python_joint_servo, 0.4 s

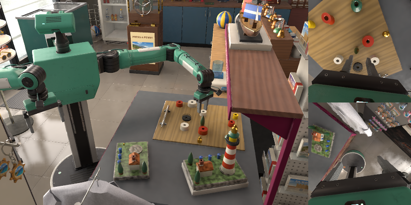R joints 118 35 -97 97 -66 96 -130, 564 -149 342, 0 1 -100, 19 -98 -1, 110. L joints 84 88 -84 91 90 -89 16, 482 650 132, 0 0 -100, 23 -97 1, 41. Torso joints 609. Base. Camera 1501 -84 954, -78 33 -53, 41 91 -2
right.servo_j([2.058, 0.619, -1.700, 1.698, -1.159, 1.668, -2.263])
right.gripper.move(0.110)
left.servo_j([1.463, 1.527, -1.474, 1.581, 1.568, -1.552, 0.284])
left.gripper.move(0.041)
torso.move(0.609)
base.move(0.000, 0.000, 0.000)

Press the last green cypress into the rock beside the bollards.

left.servo_j([1.425, 1.536, -1.492, 1.558, 1.565, -1.501, 0.222])
